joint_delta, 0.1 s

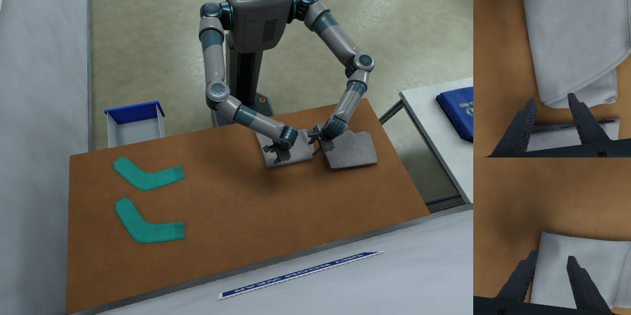R joints 86 13 -92 63 -88 88 -40, 718 -67 928, -8 0 -100, -100 1 8, 51. L joints 86 21 -91 68 90 -89 -44, 720 144 928, -8 0 -100, -100 1 8, 54. Torso joints 732. Base. Camera 1119 -411 2034, -37 13 -92, 25 97 4

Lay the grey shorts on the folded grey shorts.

R467468491416491480449500 L469467491416496519450500 T499 B500500500
